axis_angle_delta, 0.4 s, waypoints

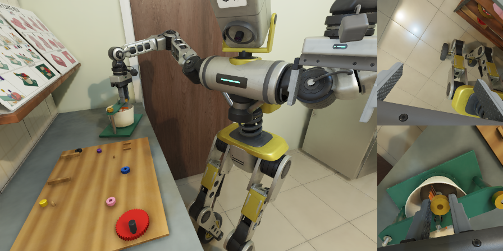R 255 -518 159, 1 1 -100, 81 58 1, 27. L 195 281 309, 0 0 -100, 0 -100 0, 110. Base. Camera 613 359 441, -59 -67 -44, -74 67 -3

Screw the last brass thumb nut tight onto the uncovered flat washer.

right position: -4.5 -8.7 2.4; rotation: -0.31 0.62 0.72 0.7; gripper: 0.0
left position: 0.0 0.0 0.0
